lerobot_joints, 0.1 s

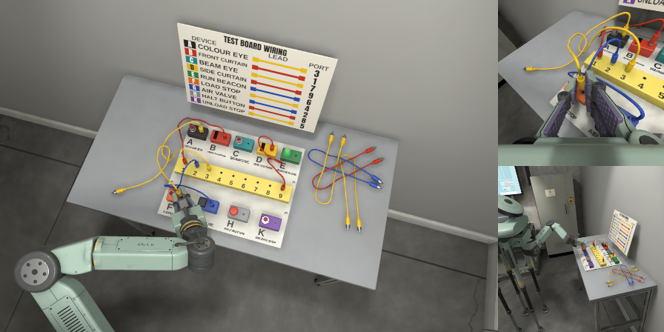R joints -68 108 84 133 123 106 -104, 696 147 956, 53 63 -57, 72 -69 -10, 13. Torso joints 603. Base. Camera 520 -164 2020, 31 15 -94, 42 -91 -1
{"j1.pos": -67.9, "j2.pos": 107.5, "j3.pos": 83.7, "j4.pos": 133.4, "j5.pos": 123.5, "j6.pos": 106.0, "j7.pos": -104.4, "grip.pos": 11, "t1.pos": 603.1, "forward.pos": 0.0, "left.pos": 0.0, "turn_left.pos": 0.0}

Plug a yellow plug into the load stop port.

{"j1.pos": -67.9, "j2.pos": 107.5, "j3.pos": 83.7, "j4.pos": 133.4, "j5.pos": 123.5, "j6.pos": 106.0, "j7.pos": -104.4, "grip.pos": 6, "t1.pos": 603.0, "forward.pos": 0.1, "left.pos": -0.1, "turn_left.pos": 0.0}
